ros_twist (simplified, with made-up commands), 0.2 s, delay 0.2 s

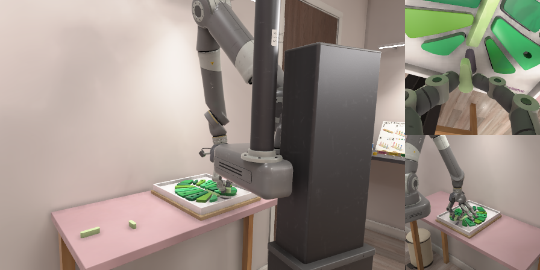R 370 -1 930, -12 -12 -99, 55 -83 4, 15, tips 0 -30 173, 30 127 155, 0 9 175, -30 127 155. Base. Camera -535 515 1259, 91 -41 -12, -41 -91 1

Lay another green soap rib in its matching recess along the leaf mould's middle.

twist: {linear: {x: 0.003, y: 0.002, z: -0.014}, angular: {x: 0.00, y: 0.00, z: 0.00}}
gripper: {position: 0.000}
thumb: {thumb_x: 0.000, thumb_y: 0.000, thumb_z: 0.000}
index: {index_x: 0.000, index_y: 0.000, index_z: 0.000}
middle: {middle_x: 0.000, middle_y: 0.000, middle_z: 0.000}
ring: {ring_x: 0.000, ring_y: 0.000, ring_z: 0.000}
cmd_vel: {linear: {x: 0.000, y: 0.000}, angular: {z: 0.00}}
